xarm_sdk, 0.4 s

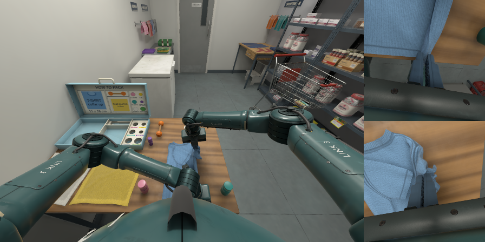R 498 -71 80, 4 -16 -99, 0 -99 16, 2. L 255 -63 41, 0 -22 -97, 0 -97 22, 6. Base. Head 0 42. Camera 113 0 609, 74 0 -67, 0 -100 0
right.set_servo_cartesian([498.2, -70.8, 80.0, 170.7, -2.4, 0.5])
right.set_gripper_position(14)
left.set_servo_cartesian([255.3, -62.9, 41.3, 167.1, -0.1, 0.1])
left.set_gripper_position(45)
base.move(0.0, 0.0, 0.0)
head.move(0.1, 41.9)

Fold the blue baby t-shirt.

right.set_servo_cartesian([498.9, -57.4, 83.7, 170.0, -3.0, 0.4])
right.set_gripper_position(1)
left.set_servo_cartesian([255.9, -56.9, 42.9, 165.4, -0.1, 0.1])
left.set_gripper_position(56)
base.move(-0.2, 0.0, 0.0)
